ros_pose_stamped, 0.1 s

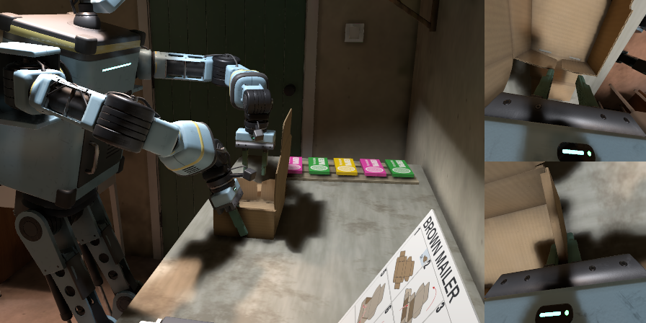R 506 -134 22, 42 -1 -91, 2 -100 2, 9. L 489 111 100, -3 2 -100, -100 -4 3, 43. Base. Camera 741 -1236 556, -20 93 -30, 98 21 0
right_pose: {position: {x: 0.5065, y: -0.1341, z: 0.0218}, orientation: {x: 0.977, y: 0.014, z: 0.213, w: 0.008}}
right_gripper: {position: 0.0094}
left_pose: {position: {x: 0.4892, y: 0.1105, z: 0.1000}, orientation: {x: 0.720, y: -0.694, z: -0.019, w: 0.003}}
left_gripper: {position: 0.0434}
base: {forward: 0.0000, left: 0.0000, turn_left: 0.000}

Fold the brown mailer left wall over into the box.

right_pose: {position: {x: 0.5089, y: -0.1384, z: 0.0127}, orientation: {x: 0.974, y: 0.016, z: 0.225, w: 0.020}}
right_gripper: {position: 0.0069}
left_pose: {position: {x: 0.4892, y: 0.1384, z: 0.1070}, orientation: {x: 0.749, y: -0.662, z: -0.019, w: 0.004}}
left_gripper: {position: 0.0034}
base: {forward: 0.0000, left: 0.0001, turn_left: 0.001}
